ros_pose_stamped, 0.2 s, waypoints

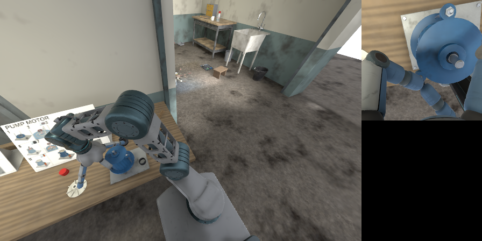R 390 381 147, 3 -5 -100, -80 -60 1, 2, tips 0 -10 127, 121 0 140, 0 11 128, -122 0 140. Base. Camera 13 132 734, 62 -27 -74, -39 -92 0
pose: {position: {x: 0.3899, y: 0.3810, z: 0.1469}, orientation: {x: 0.893, y: -0.450, z: 0.022, w: 0.015}}
gripper: {position: 0.0018}
thumb: {thumb_x: 0.0000, thumb_y: -0.0101, thumb_z: 0.1274}
index: {index_x: 0.1214, index_y: 0.0000, index_z: 0.1404}
middle: {middle_x: 0.0000, middle_y: 0.0107, middle_z: 0.1280}
ring: {ring_x: -0.1216, ring_y: 0.0000, ring_z: 0.1403}
base: {forward: 0.0000, left: 0.0000, turn_left: 0.000}

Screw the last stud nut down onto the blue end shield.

pose: {position: {x: 0.3899, y: 0.3812, z: 0.1458}, orientation: {x: 0.893, y: -0.450, z: 0.022, w: 0.015}}
gripper: {position: 0.0000}
thumb: {thumb_x: 0.0000, thumb_y: -0.0075, thumb_z: 0.1253}
index: {index_x: 0.1222, index_y: 0.0000, index_z: 0.1400}
middle: {middle_x: 0.0000, middle_y: 0.0065, middle_z: 0.1246}
ring: {ring_x: -0.1215, ring_y: 0.0000, ring_z: 0.1404}
